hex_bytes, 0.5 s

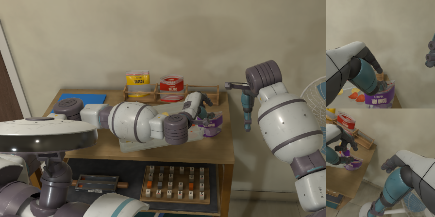R 272 720 965, 0 100 0, 18 0 98, 119, tips 21 -14 152, 30 130 154, 6 130 155. L 154 772 1078, 61 62 49, 11 54 -83, 12, tips 22 -35 153, 23 -81 155, 9 -53 92. Camera 947, -2 58 82, 100 4 0

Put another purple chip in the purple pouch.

80080080080080080000080080080080080080080080080074469569F69782CA90E67800800800800800800800800800
